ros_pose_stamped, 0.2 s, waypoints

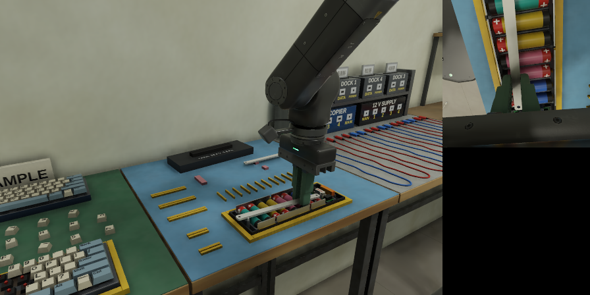R 409 5 33, 0 2 -100, 100 -6 0, 11. Base. Camera 17 410 337, 82 -46 -34, -50 -87 -2
pose: {position: {x: 0.4094, y: 0.0047, z: 0.0326}, orientation: {x: -0.727, y: -0.687, z: -0.007, w: 0.005}}
gripper: {position: 0.0111}
base: {forward: 0.0000, left: 0.0000, turn_left: 0.000}

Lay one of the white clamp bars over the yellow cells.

pose: {position: {x: 0.4090, y: 0.0069, z: 0.0303}, orientation: {x: -0.727, y: -0.686, z: -0.007, w: 0.007}}
gripper: {position: 0.0071}
base: {forward: -0.0001, left: 0.0002, turn_left: 0.000}
